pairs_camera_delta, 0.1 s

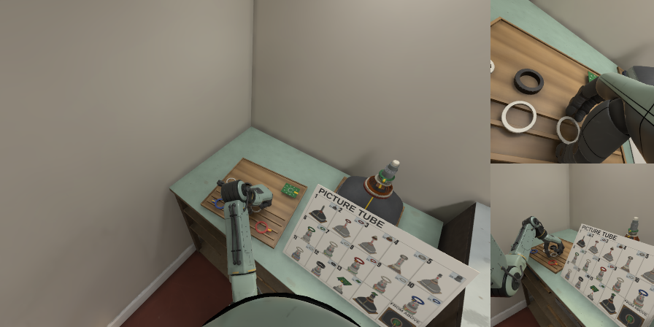R 47 181 924, 0 69 73, 76 -47 44, 50, tips 19 22 148, 31 91 150, 8 90 150, -14 48 80. Base. Camera 820, 0 -69 -72

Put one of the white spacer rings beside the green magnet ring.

position x=+0 y=+3 z=+2 rotation rx=-0.1 ry=+0.1 rz=-0.1 grip=-18 thumb thumb_x=+0 thumb_y=+4 thumb_z=+0 index index_x=+0 index_y=-5 index_z=+0 middle middle_x=-1 middle_y=-5 middle_z=+0 ring ring_x=+0 ring_y=+0 ring_z=+0 | base forward=+0 left=+0 turn_left=+0.0
